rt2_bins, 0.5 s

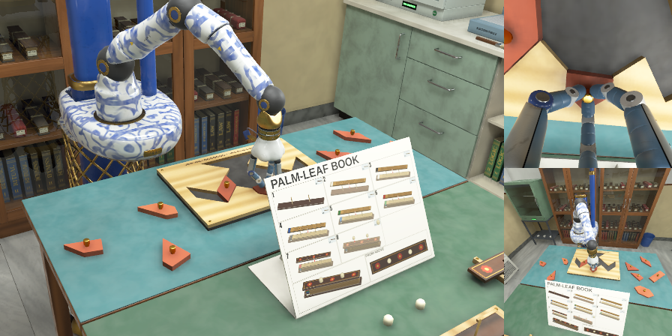R 543 243 42, -1 2 -100, 36 93 1, 8, tips 0 -12 146, 10 6 146, -11 7 145. Base. Camera 1629 -526 849, -72 48 -50, 53 85 4

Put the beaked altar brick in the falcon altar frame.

0 128 128 127 126 129 128 240 128 114 135 147 138 141 110 138 140 128 128 128
